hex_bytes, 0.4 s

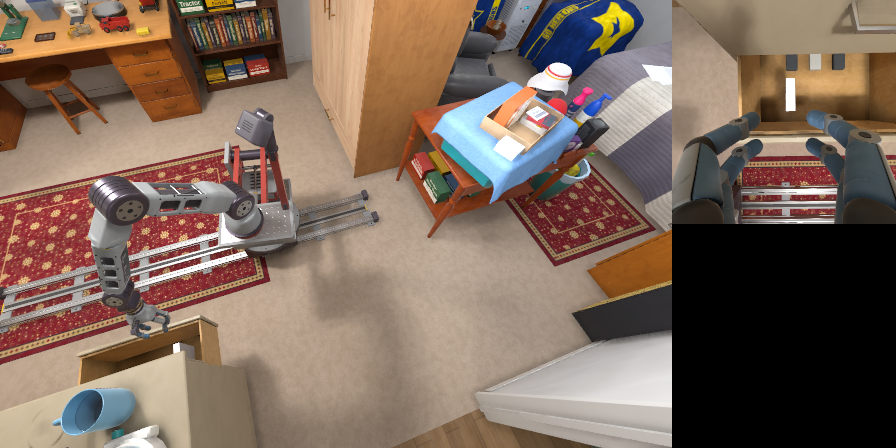R -690 1201 189, 11 94 -31, -94 0 -33, 51, tips 18 -34 146, 18 33 146, -18 34 147, -18 -34 147. Base. Camera 1905, 2 87 49, 100 -2 0

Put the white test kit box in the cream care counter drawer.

done
